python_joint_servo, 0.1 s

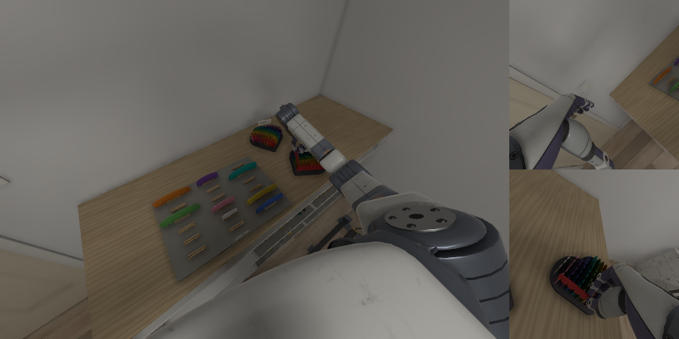R joints 39 37 -24 72 14 -112 107, 562 -482 116, 3 11 -99, -31 -94 -11, 0, tips 16 39 124, 21 52 122, 3 51 123, -10 41 67, -21 38 63. L joints -51 79 97 111 93 -99 10, 357 512 489, 0 0 -100, -100 0 0, 96, tips 15 12 123, 21 -106 124, 4 -106 125, -13 -107 122, -28 -104 102. Torso joints 831. Base. Head -26 50. Camera 119 -35 688, 57 -28 -77, -44 -90 0
right.servo_j([0.680, 0.650, -0.414, 1.259, 0.250, -1.949, 1.862])
right.gripper.move(0.000)
right.move_thumb(0.016, 0.039, 0.124)
right.move_index(0.021, 0.052, 0.122)
right.move_middle(0.003, 0.051, 0.123)
right.move_ring(-0.010, 0.041, 0.067)
right.move_little(-0.021, 0.038, 0.063)
left.servo_j([-0.886, 1.375, 1.697, 1.935, 1.624, -1.727, 0.172])
left.gripper.move(0.096)
left.move_thumb(0.015, 0.012, 0.123)
left.move_index(0.021, -0.106, 0.124)
left.move_middle(0.004, -0.106, 0.125)
left.move_ring(-0.013, -0.107, 0.122)
left.move_little(-0.028, -0.104, 0.102)
torso.move(0.831)
base.move(0.000, 0.000, 0.000)
head.move(-0.460, 0.879)

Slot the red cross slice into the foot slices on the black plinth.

right.servo_j([0.689, 0.644, -0.407, 1.187, 0.234, -1.918, 1.883])
right.move_thumb(0.017, 0.049, 0.121)
right.move_index(0.021, 0.047, 0.120)
right.move_middle(0.004, 0.047, 0.121)
right.move_ring(-0.011, 0.040, 0.067)
left.servo_j([-0.886, 1.374, 1.698, 1.934, 1.624, -1.728, 0.171])
head.move(-0.459, 0.879)
